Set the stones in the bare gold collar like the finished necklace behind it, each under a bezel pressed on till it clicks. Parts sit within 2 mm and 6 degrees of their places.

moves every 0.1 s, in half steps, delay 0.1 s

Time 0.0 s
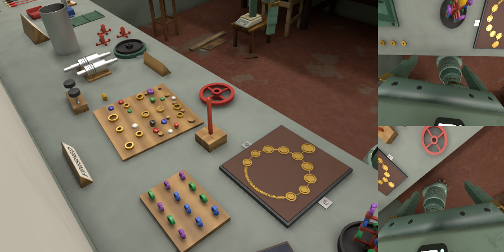C542 R539595457500600500476500597110e570560518 L603594331500600501458499591110e665556298

hold
B501498502
B504494508
R500500502 B508489517
L498500502 B511483525
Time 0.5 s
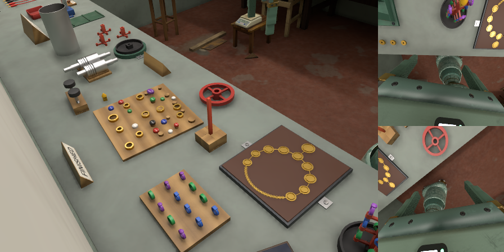C542 R537595455500600500475500597110e568560518 L603594331500600501457499590110e665556298

B515478532
B518474539
B521470545
R500500498 L500500498 B524467550
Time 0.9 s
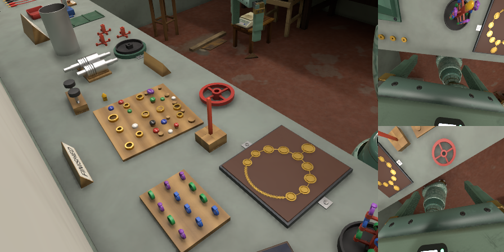C542 R525595447500600500465500594110e551561513 L603594330500600501448499585110e668556303

B526465553
B526464555
B526463555
B526463555
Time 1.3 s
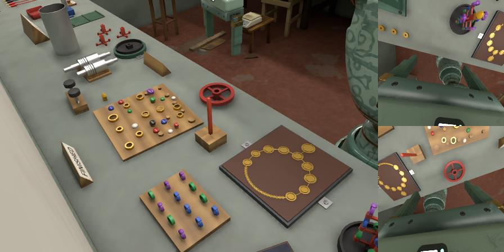C542 R508595430500600500451500587110e525561500 L604594327500600501435499576110e673556311

B525465553
B524467550
B521470544
B518474539
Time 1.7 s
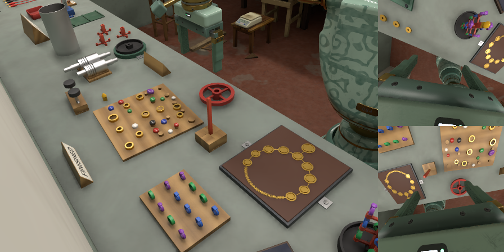C542 R495595412500600500438500578110e500560483 L605594325500600501424499565110e676556320

B515479532
B512483525
B508489517
B504494508
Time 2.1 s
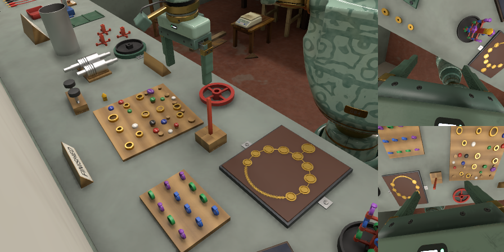C542 R488595401500600501431500573110e485560471 L606595324500600501418499558110e677556325

hold
hold
hold
hold
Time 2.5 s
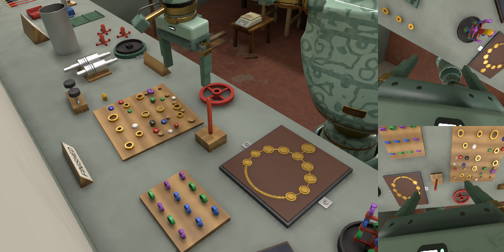C542 R488595400500600500431500572110e483560469 L606594324500600501418499557110e677556326

R492504517500504500460
R482508538500508500460
R467514559500510500460
R459518574500512500460
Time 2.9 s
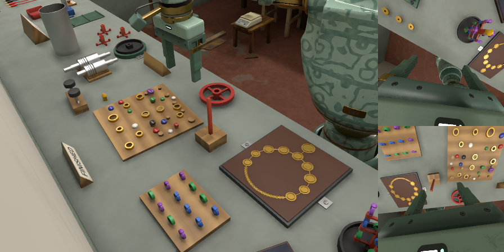C542 R485596405500600500433500575068e483561473 L606594324500600501418499557110e677556326

R454524583500514500463
R452526587500514500500
R452526589500514500500
R452528589500514500500
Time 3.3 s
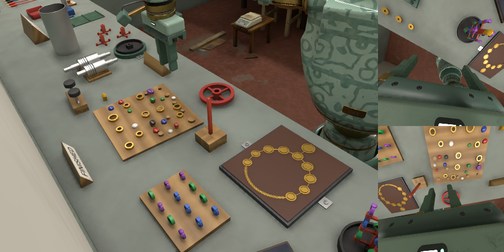C542 R475601423500600500441500581031e485567489 L606594324500600501418499557110e677556326

R452530587500514500500
R452532587502514500500
R454534585502512500500
R454538583500512500500
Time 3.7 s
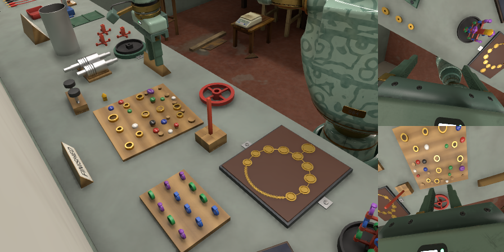C542 R465608441500600500450500586031e490572504 L606594324500600501418499557110e677556326

R457540578500514502500
R464540568502514502500
R474534549502512500500
R485528528500510500500
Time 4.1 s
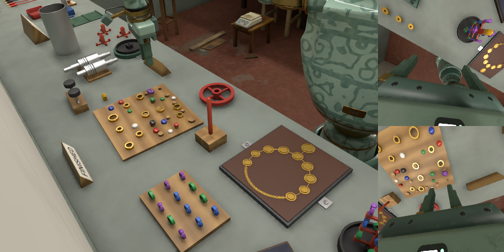C542 R456617456500600500458500591031e496575514 L606594324500600501418499557110e677556326

R492520515
R497512508
hold
R500502500
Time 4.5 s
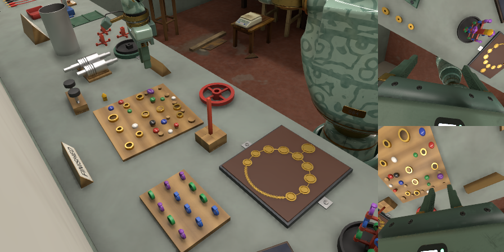C542 R455621459500600500461500592031e498575516 L606594324500600501418499557110e677556326

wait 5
R502498500
hold
hold
R500518500
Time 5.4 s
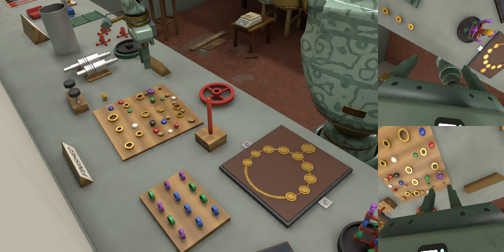C542 R455621459500600500461500592031e498575516 L606594324500600501418499557110e677556326

R498538498
R498550498
R498554498
R498558498
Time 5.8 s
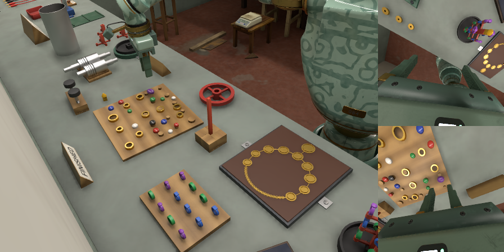C542 R454629459500600500461500592031e498576516 L606594324500600501418499557110e677556326

R498554500
R500540500500498502500
R500522500
R502510500500500500500
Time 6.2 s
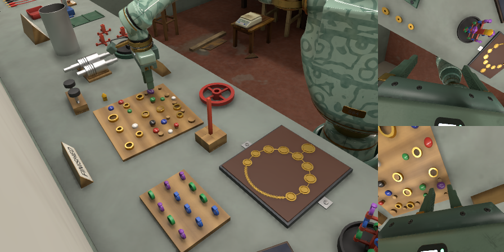C542 R454639458500600500460500592031e498576516 L606594324500600501418499557110e677556326

hold
R500500500
hold
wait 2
R500512500
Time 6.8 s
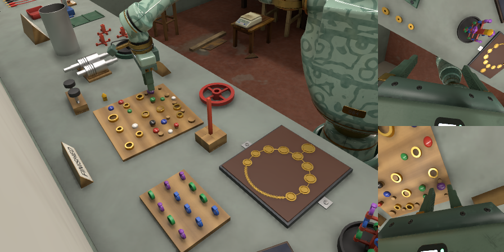C542 R454640458500600500461500592031e497576516 L606594324500600501418499557110e677556326

R498522500
R498522500
R500516502
R502510502
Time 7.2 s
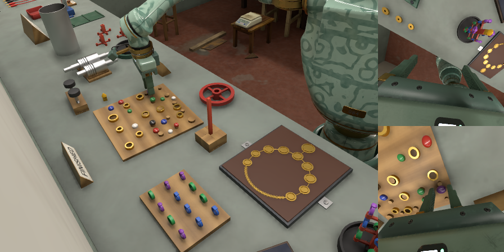C542 R454644458500600500461500592031e497576515 L606594324500600501418499557110e677556326

R502506500
hold
hold
hold
R500500502500500500489
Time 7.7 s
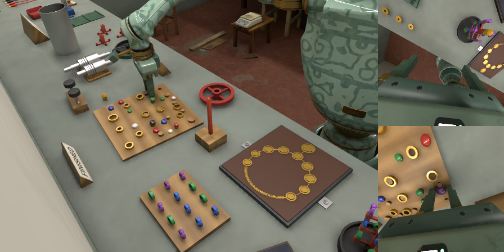C542 R454646458500600500461500592031e497576515 L606594324500600501418499557110e677556326

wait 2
R500500500500500500494
R502498500
R504498502
R506498503
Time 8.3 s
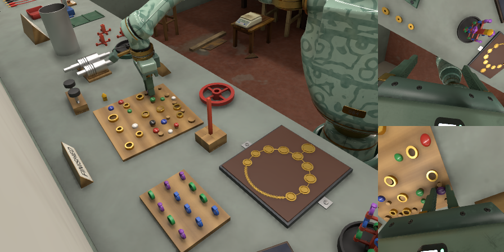C542 R454645458500600500461500592023e497576515 L606594324500600501418499557110e677556326

R508498503
R508500503
hold
hold
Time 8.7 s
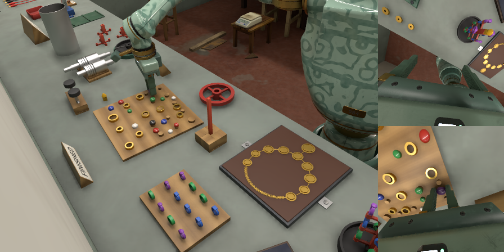C542 R455646459500600500461500592023e498576516 L606594324500600501418499557110e677556326

hold
R500498500500500500510
R500498500500500500508
hold
hold
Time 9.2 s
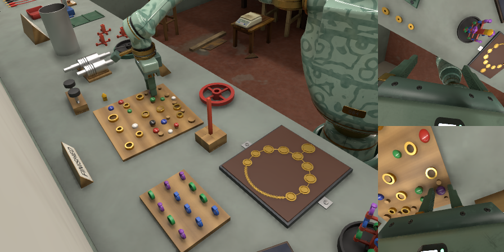C542 R455645459500600500461500592031e498576516 L606594324500600501418499557110e677556326

hold
R500500500
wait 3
R500500500500500500488
hold
hold
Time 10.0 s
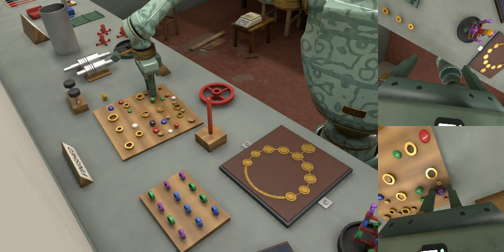C542 R455646459500600500461500592025e497576516 L606594324500600501418499557110e677556326

R502498502500500500493
R502492502e504506504
R500482500e504506504
R507468495500496500504e504502504
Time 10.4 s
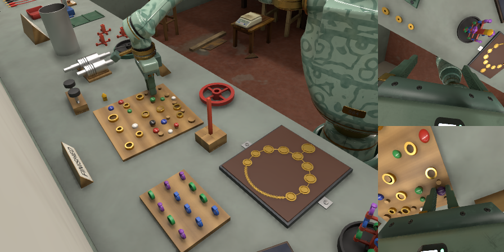C542 R455645459500600500461500592022e498577516 L606594324500600501418499557110e677556326

R522454486500490500500e504496504
R541450473500482500500e502496502
R564452455500476500500e498496498
R577460442500474500500e491496489
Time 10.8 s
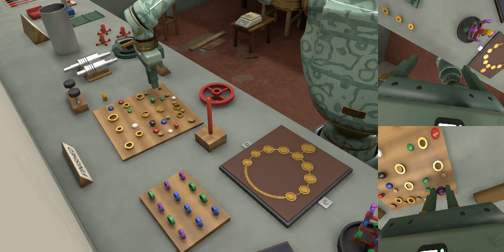C542 R459637456500600500454500589023e498576517 L606594324500600501418499557110e677556326

R583468439500472498500e488496483
R587476440500472498500e481496474
R588482438500472498500
R588486436500472498500
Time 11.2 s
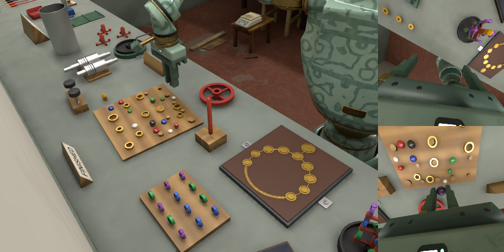C542 R477629444499600500437499578023e496576513 L606594324500600501418499557110e677556326

R590488436500472498500
R592490436498472498500
R590494436498472500500e466484426
R590498436500472500500
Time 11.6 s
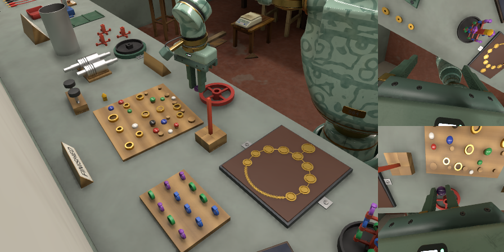C542 R498627429500600500421500561023e488573498 L606594324500600501418499557110e677556326

R590498434500472498500
R592500436500472498500
R592502436498472498500
R590504436498472498500
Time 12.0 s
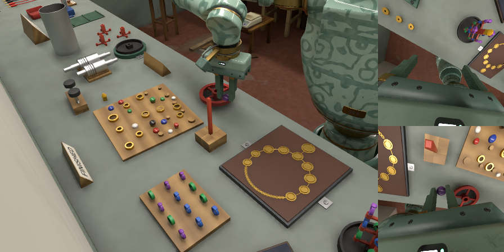C542 R516626415499600501410499544023e483570476 L606594324500600501418499557110e677556326

R592504434498472498500
R592506434498472498500
R592508436500472498500
R590510436500472498500
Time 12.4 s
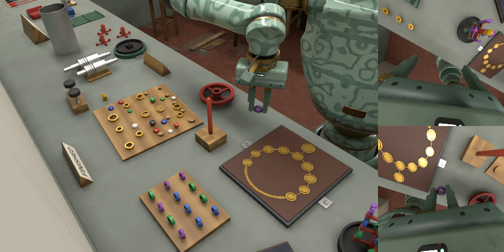C542 R533627404499600500404499527023e483568456 L606594324500600501418499557110e677556326

R592514436498472498500
R587518440498472500500e546520395
R579522447498472500500
R559526458498474498500
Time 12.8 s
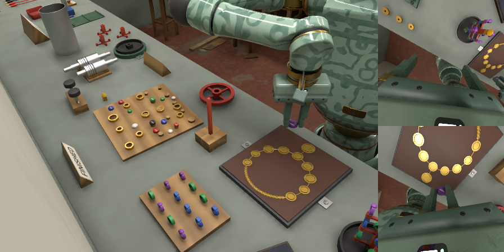C542 R551630391499600501400499507023e492569431 L606594324500600501418499557110e677556326

R535528474498480498500
R517526488500486498500
R506518497500494500500
R502510500
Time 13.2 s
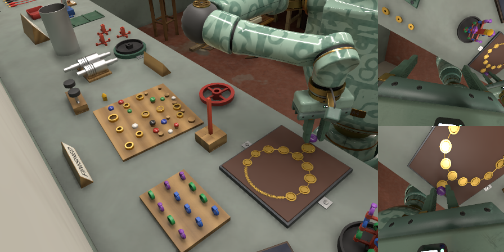C542 R560636384500600500400500492023e498575422 L606594324500600501418499557110e677556326

R500504500
R500502500
hold
hold
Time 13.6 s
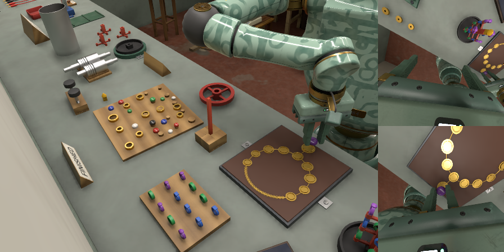C542 R560637384500600500400500491023e498576421 L606594324500600501418499557110e677556326

hold
R498506504
R493512505
R495516506
R498518504
